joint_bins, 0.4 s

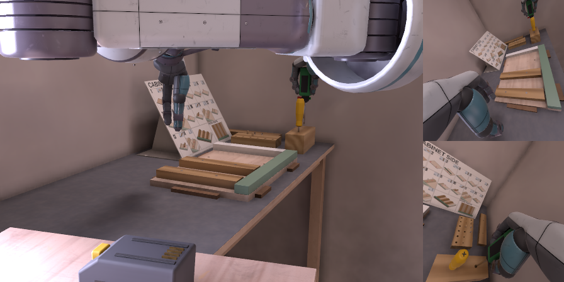R joints 137 64 -123 93 80 -42 29, 814 -451 1071, 6 -3 -100, 99 11 5, 35, tips 7 28 151, 30 79 153, 7 88 155. L joints 113 83 -91 138 68 -58 37, 532 278 1064, 0 0 -100, -91 40 0, 60, tips 21 -18 154, 29 -98 155, 6 -98 154. Torso joints 484. Base. Camera -450 855 1259, 80 -56 -21, -57 -82 0

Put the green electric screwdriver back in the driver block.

122 129 130 124 141 136 103 43 128 128 128 128 128 128 128 128 128 128 128 128 128 128 128 128 127 128 128 128 128 128 128 128 128 128 128 128 128 128
